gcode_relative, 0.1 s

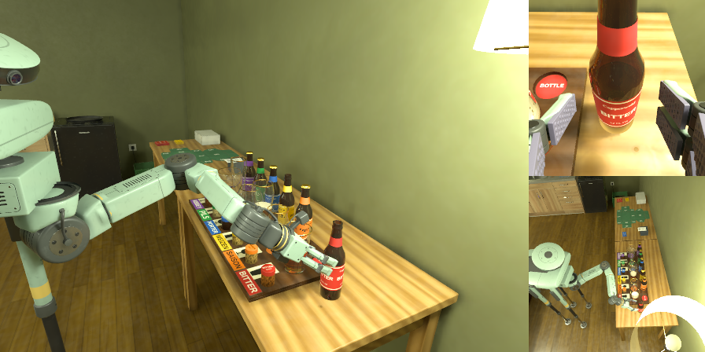R 855 -120 136, 81 12 -57, 16 -99 0, 77. Base. Camera 504 -740 602, 28 90 -33, 96 -29 2

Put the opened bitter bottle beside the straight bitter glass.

G91 G1 X4.5 Y1.1 Z18.3 A-0.2 B1.3 C0.0 S71.3
